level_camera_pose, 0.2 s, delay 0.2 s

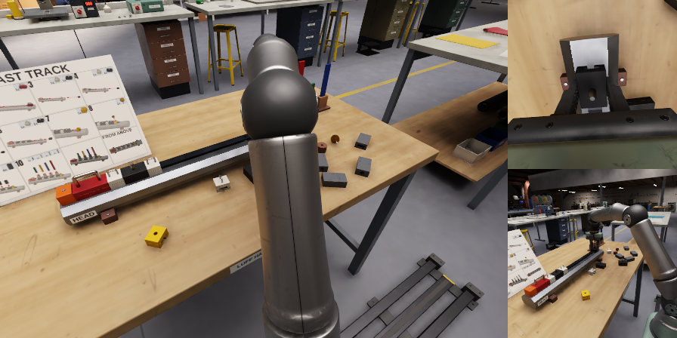R 35 404 653, 0 100 0, 51 0 -86, 38. Base. Head -30 41. Camera 1330, 0 66 76, 100 0 0
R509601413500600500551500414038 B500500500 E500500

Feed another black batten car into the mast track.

R494601405500600501551500414028
